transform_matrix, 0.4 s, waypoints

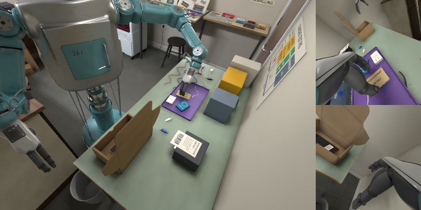R 518 -279 152, 0 0 -100, 97 25 0, 96, tips 15 -12 123, 21 106 124, 4 106 125. L 433 421 53, 0 -1 -100, -51 86 -1, 64, tips 15 -7 124, 21 -86 125, 4 -86 125. Base. Camera 876 -109 644, -53 41 -74, 55 83 7
right matrix: -0.245 0.969 -0.001 0.518 0.969 0.245 -0.002 -0.279 -0.002 -0.002 -1.000 0.152; gripper: 0.096; thumb: 0.015 -0.012 0.123; index: 0.021 0.106 0.124; middle: 0.004 0.106 0.125
left matrix: -0.858 -0.514 0.003 0.433 -0.514 0.857 -0.005 0.421 0.000 -0.006 -1.000 0.053; gripper: 0.064; thumb: 0.015 -0.007 0.124; index: 0.021 -0.086 0.125; middle: 0.004 -0.086 0.125
base: 0.000 0.000 0.000

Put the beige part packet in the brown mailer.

left matrix: -0.857 -0.515 -0.001 0.433 -0.515 0.857 0.004 0.423 -0.001 0.004 -1.000 0.016; thumb: 0.015 -0.008 0.124; index: 0.020 -0.086 0.125
